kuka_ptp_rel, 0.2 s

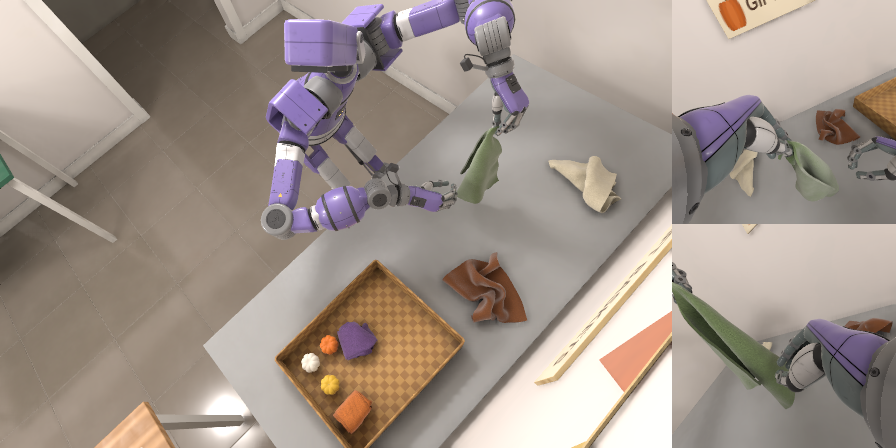R joints 88 65 -65 124 49 -28 103, 525 -79 216, 12 88 -45, 99 -14 0, 8, tips 16 39 122, 21 60 124, 4 64 125, -12 64 122. L joints 142 32 -82 85 90 -76 51, 585 40 392, -4 -26 -97, -98 18 0, 0, tips 14 -41 126, 19 -54 127, 4 -53 127, -12 -47 122. Torso joints 388. Base. Camera 817 -632 1311, -40 22 -89, 76 62 -19

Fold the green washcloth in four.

R: PTP_REL {A1 -0.94, A2 -2.68, A3 2.02, A4 3.20, A5 -4.79, A6 -5.74, A7 4.94}
R: GRIP(18.0)
R: SET_thumb({thumb_x -0.9, thumb_y -1.4, thumb_z 1.3})
R: SET_middle({middle_x 0.0, middle_y -1.1, middle_z 0.0})
